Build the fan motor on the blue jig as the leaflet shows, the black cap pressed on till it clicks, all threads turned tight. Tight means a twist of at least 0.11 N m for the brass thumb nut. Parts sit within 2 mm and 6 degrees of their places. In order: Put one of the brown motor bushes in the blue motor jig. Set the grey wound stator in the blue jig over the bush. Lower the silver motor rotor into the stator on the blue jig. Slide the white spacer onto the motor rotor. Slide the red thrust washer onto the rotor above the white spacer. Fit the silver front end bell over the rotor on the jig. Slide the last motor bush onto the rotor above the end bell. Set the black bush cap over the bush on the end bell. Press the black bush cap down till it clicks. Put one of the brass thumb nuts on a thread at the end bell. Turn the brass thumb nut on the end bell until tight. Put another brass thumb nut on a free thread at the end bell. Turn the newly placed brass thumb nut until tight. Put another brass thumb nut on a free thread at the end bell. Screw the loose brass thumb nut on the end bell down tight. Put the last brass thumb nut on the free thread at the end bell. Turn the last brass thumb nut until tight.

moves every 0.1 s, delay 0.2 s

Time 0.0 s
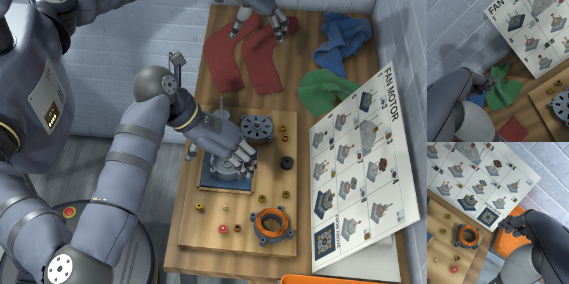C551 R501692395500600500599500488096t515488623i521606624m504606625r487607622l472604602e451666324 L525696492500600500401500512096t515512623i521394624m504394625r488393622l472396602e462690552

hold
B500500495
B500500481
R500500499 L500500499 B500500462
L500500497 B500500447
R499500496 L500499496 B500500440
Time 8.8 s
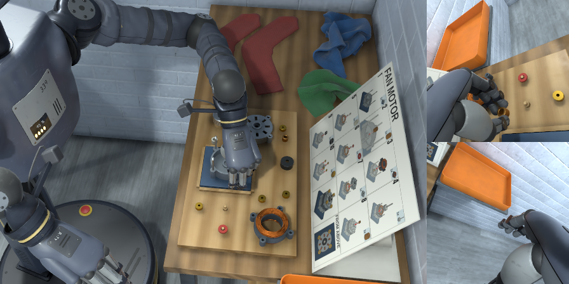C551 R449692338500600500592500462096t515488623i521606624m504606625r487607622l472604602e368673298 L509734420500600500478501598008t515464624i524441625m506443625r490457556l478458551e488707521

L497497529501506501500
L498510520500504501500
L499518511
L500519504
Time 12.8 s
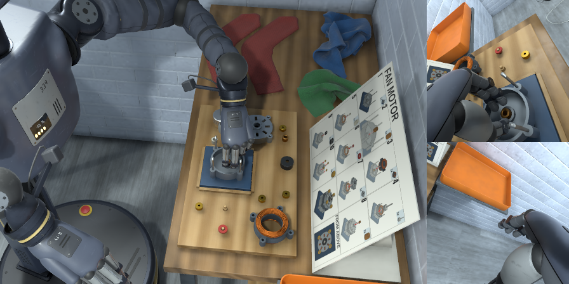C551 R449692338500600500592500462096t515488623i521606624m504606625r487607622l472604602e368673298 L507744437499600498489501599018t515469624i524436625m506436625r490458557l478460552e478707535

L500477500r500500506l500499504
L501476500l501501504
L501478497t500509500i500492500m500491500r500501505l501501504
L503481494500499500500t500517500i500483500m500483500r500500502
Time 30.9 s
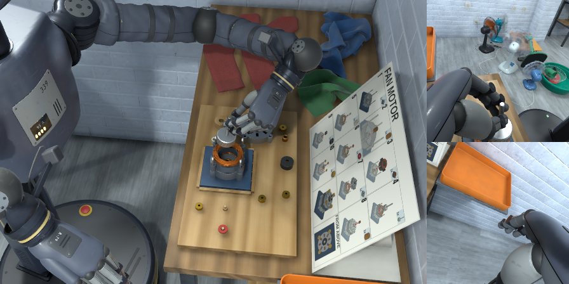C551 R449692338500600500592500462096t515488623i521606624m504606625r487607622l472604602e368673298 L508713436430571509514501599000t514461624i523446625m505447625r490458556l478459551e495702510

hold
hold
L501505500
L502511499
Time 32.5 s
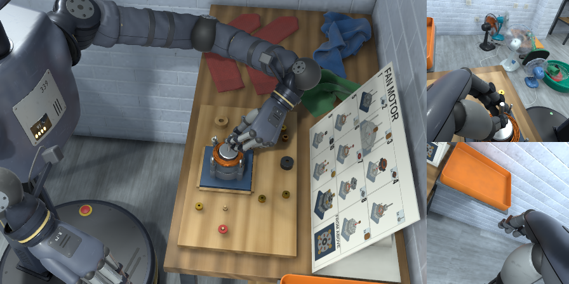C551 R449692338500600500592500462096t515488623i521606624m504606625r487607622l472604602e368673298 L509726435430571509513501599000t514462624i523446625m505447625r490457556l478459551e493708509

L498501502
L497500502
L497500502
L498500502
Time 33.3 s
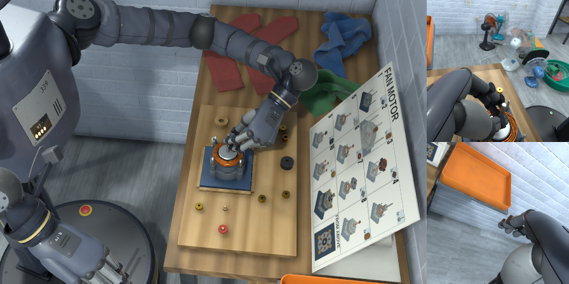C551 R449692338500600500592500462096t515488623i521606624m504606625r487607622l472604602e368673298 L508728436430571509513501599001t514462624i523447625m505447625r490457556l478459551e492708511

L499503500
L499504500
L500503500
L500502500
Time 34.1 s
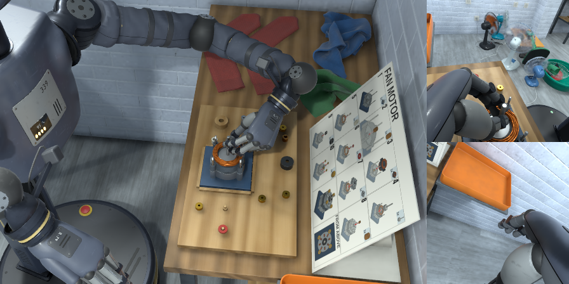C551 R449692338500600500592500462096t515488623i521606624m504606625r487607622l472604602e368673298 L508730436430571509513501599001t514462624i523447625m506447625r490457556l478459551e492709511

L500500500t500501500i500499500m500499500
L500500500t500502500i500498500m500498500
Lt500503500i500497500m500496500
Lt500504500i500496500m500495500
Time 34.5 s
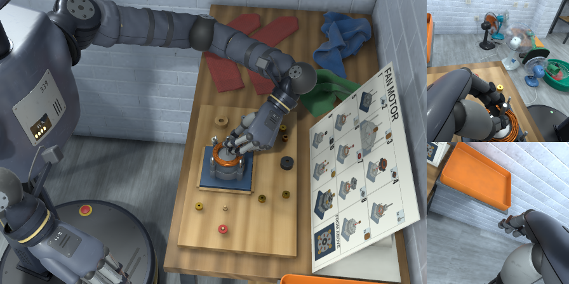C551 R449692338500600500592500462096t515488623i521606624m504606625r487607622l472604602e368673298 L508731436430571509513501599003t514464625i524445625m506446625r490457556l478459551e492709511

Lt500507500i500491500m500489500r500502504l500500503
Lm500492500r500501503l500501503
Lt501504500r500502507l501502506
Lr500501504l500501504
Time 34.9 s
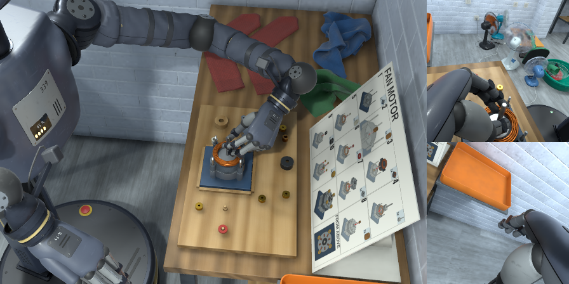C551 R449692338500600500592500462096t515488623i521606624m504606625r487607622l472604602e368673298 L508731437430571509513501599019t514470624i523437625m506436625r490459558l478459553e492709511

L500498500l500500503
L500489500r500500502l500500502
L500479500500501500500t500503500i500497500m501497500r500500502
L499473503500504498500r500500502
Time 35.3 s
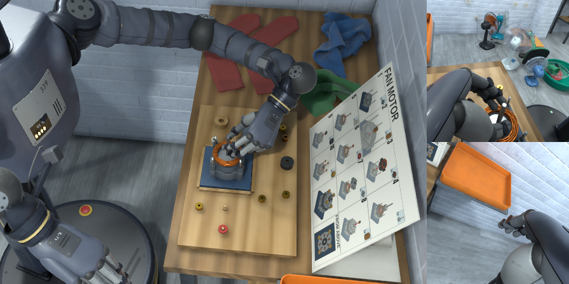C551 R449692338500600500592500462096t515488623i521606624m504606625r487607622l472604602e368673298 L508729437430571509513501599022t515472624i523435625m506435625r490460563l478460557e492708511

L497473505499508495500r500500502l501500501
L495480509498515491500r500500502
L493488513497522488500e506483498
L492495516495525486500l500501501e505477505
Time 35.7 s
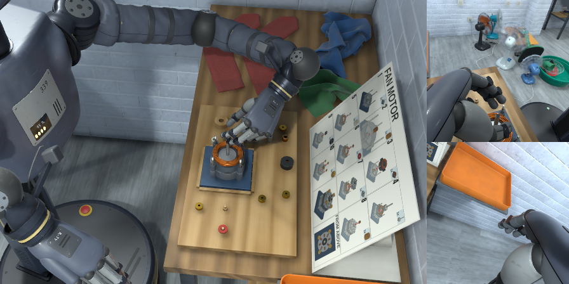C551 R449692338500600500592500462096t515488623i521606624m504606625r487607622l472604602e368673298 L507718439438576516526501597027t515474624i523432625m507432625r490460565l479460559e494703509

L492499517493525486500e502478510
L491502518492525488500e500480512
L491504518491526489500e498484513
L492506518490526489500e496487515
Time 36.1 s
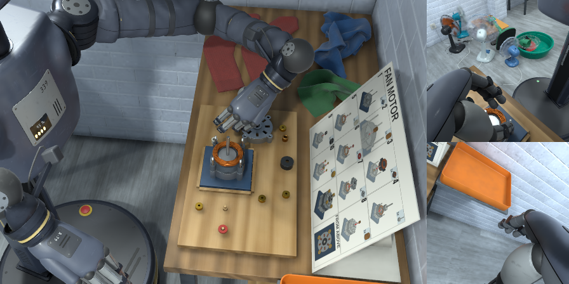C551 R449692338500600500592500462096t515488623i521606624m504606625r487607622l472604602e368673298 L504718447463589527560500580027t515474624i523432625m507432625r490460566l479461560e495694513

L492507518489525490500e495491515
L493508517488525491500e493493517
L493510516487526492500e492497517
L494513515486526494500
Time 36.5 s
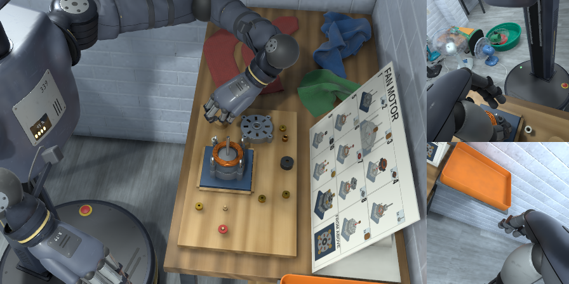C551 R449692338500600500592500462096t515488623i521606624m504606625r487607622l472604602e368673298 L502722455488597521586500551027t515474624i523432625m507432625r490460566l479461560e493690520

L496516513486524496500
L497520509489519497500
L498526506493513498500
L499535503496506500500
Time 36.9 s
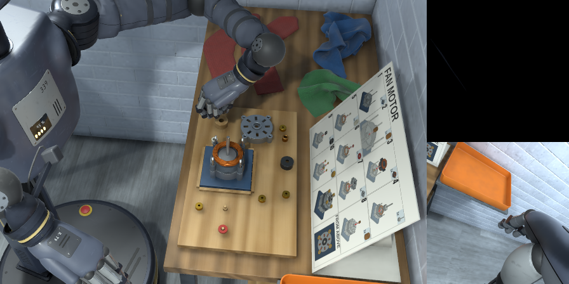C551 R449692338500600500592500462096t515488623i521606624m504606625r487607622l472604602e368673298 L500729459500600504598500518027t515474624i523432625m507432625r490460566l479461560e490692526

L500541501
L501535500500500500500
L500523500
L499511500
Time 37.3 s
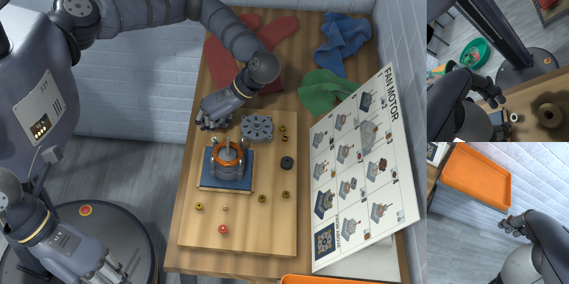C551 R449692338500600500592500462096t515488623i521606624m504606625r487607622l472604602e368673298 L500744460500600500599500513027t515474624i523432625m507432625r490460566l479461560e488698527

hold
L500500500
hold
hold
L500505499
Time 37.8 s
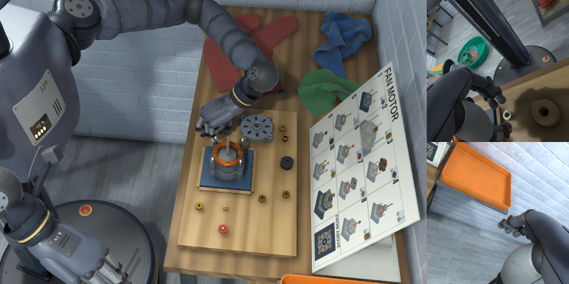C551 R449692338500600500592500462096t515488623i521606624m504606625r487607622l472604602e368673298 L500747460500600500599500513027t515474624i523432625m507432625r490460566l479461560e488699527

L499511499499500499500
L499513499e499501501
L499512500500500500500t500498500i500502500m500502500
L500509500t500495499i500501500l500500499
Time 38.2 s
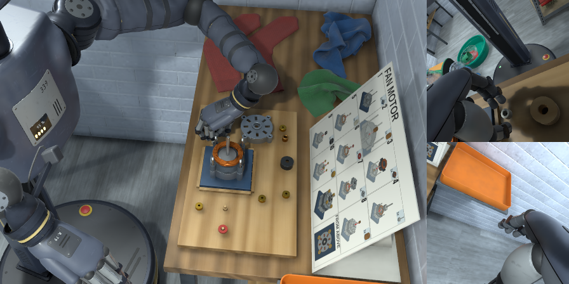C551 R449692338500600500592500462096t515488623i521606624m504606625r487607622l472604602e368673298 L500751460501600500599499513027t515474624i523432625m507432625r490460566l479461560e487700527

L500506500t501491498i500502500m499503499r500500497l500500498
Lt501488497i500504499m499505498l501500497
Lr500500497l501499497
Lt500498500i500501500m500501500r500500497
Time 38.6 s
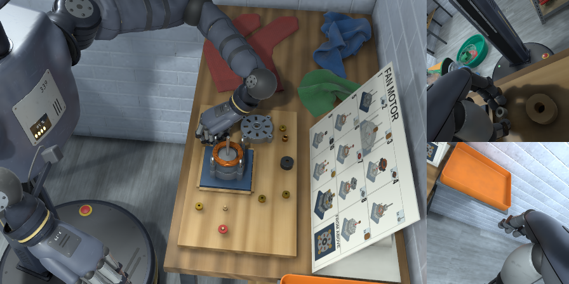C551 R449692338500600500592500462096t515488623i521606624m504606625r487607622l472604602e368673298 L500754460501600500599500513019t515468623i523434625m506435624r490460565l479461559e487701527

Lt500497500i500502500m500502500r500500497l500500498
Lr500500497l500500498
Lt500496499i499503500m500504500r500500497l500500498
Lt500496498i499503499m500504499l500499498
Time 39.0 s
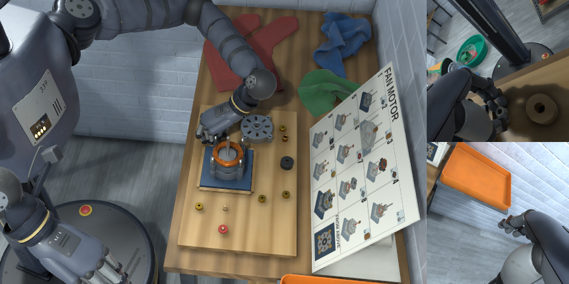C551 R449692338500600500592500462096t515488623i521606624m504606625r487607622l472604602e368673298 L500754460501600500599499512011t516463623i523437624m506437624r490460561l479460556e487701527

Lt500495499m500505499r500499497l500499498
Ll500499498
Li500502500l500499498
L501497500t500494498r499499499l500499498
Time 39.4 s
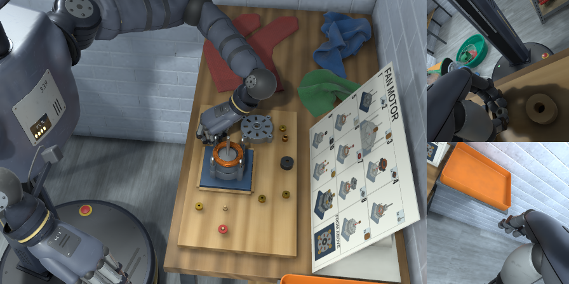C551 R449692338500600500592500462096t515488623i521606624m504606625r487607622l472604602e368673298 L500754460501600500599499512009t516463623i523439624m506439624r491459558l479459553e487701527

L501493501i500503500
L500487501m500505499r499499499
L499480500t499496499m500504499r500499499
L500471498t499497499i500501500m500503499
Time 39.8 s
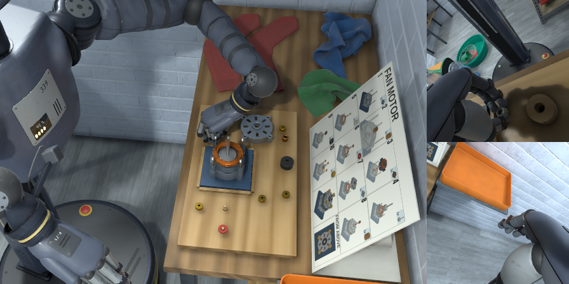C551 R449692338500600500592500462096t515488623i521606624m504606625r487607622l472604602e368673298 L500751460501600500599499513008t516462623i523439625m506439625r490458556l478458551e487700527

L502464494r500499500
L505462486t499495499m500504499
L508464478e515486479
L511466471e518479473
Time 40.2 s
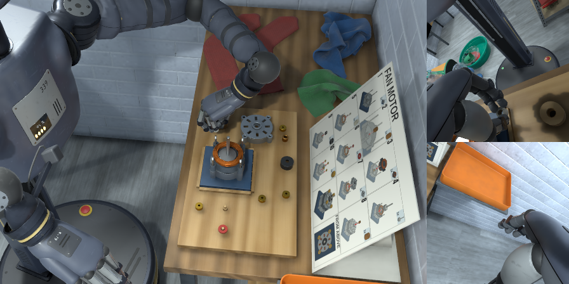C551 R449692338500600500592500462096t515488623i521606624m504606625r487607622l472604602e368673298 L501736457501600500599499513009t516463623i523439625m506439625r490457556l478458551e490696524

L513469468e518475470
L512472469i500502499e515476471
L510476472e512482472
L508482479e508488478
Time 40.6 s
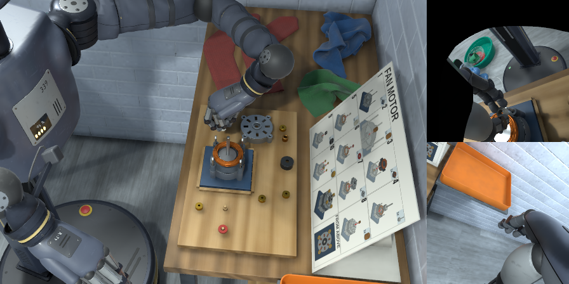C551 R449692338500600500592500461096t515488623i521606624m504606625r487607622l472604602e368673298 L506724446500600500599500513009t516463624i523439625m506439625r490457556l478458551e496689515

L505489486e505490485
L503495493
L501498498
hold
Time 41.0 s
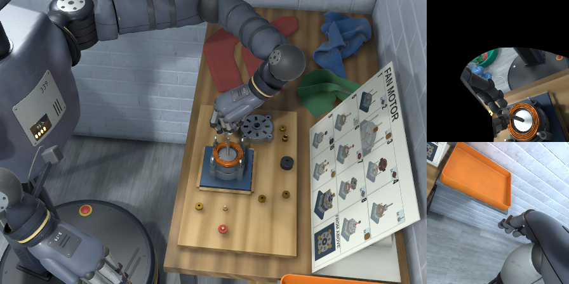C551 R449692338500600500592500462096t515488623i521606624m504606625r487607622l472604602e368673298 L509717437500600500599500513009t516463624i524440624m506439625r490457556l478458551e499682505

hold
L498506500499500499500t499494498i500501500m500505498
L496511500498500498500
L496512500
L498509500
